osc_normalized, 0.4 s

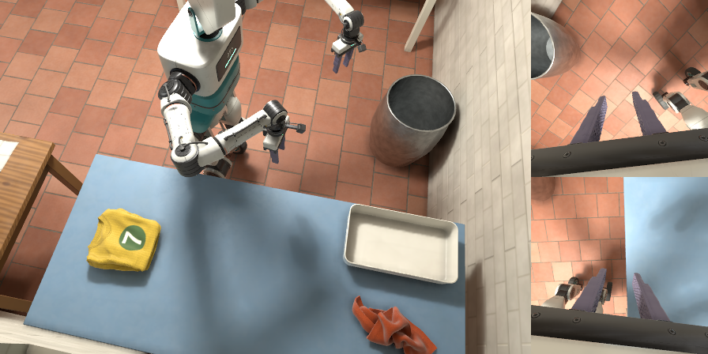R 437 -232 258, 9 0 -100, 1 -100 0, 50. L 515 308 179, 0 0 -100, -50 -86 0, 49. Base. Camera 639 -866 1536, -15 38 -91, 92 39 1

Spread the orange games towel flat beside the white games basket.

[0.000, 0.000, 0.000, 0.000, 0.000, 0.000, 0.21, 0.000, 0.000, 0.000, 0.000, 0.000, 0.000, 0.24, 0.590, 0.000, 0.001]
